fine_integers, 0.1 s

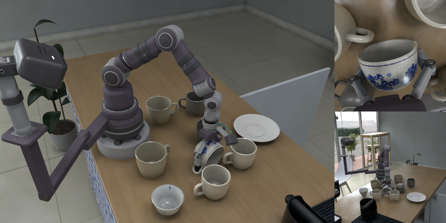R 278 -8 35, 0 -2 -100, -39 -92 2, 81. Camera 395 -651 654, -29 76 -58, 94 35 -1
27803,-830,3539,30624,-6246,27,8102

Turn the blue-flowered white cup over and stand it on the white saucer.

27719,-873,3332,30861,-6406,-3513,7864
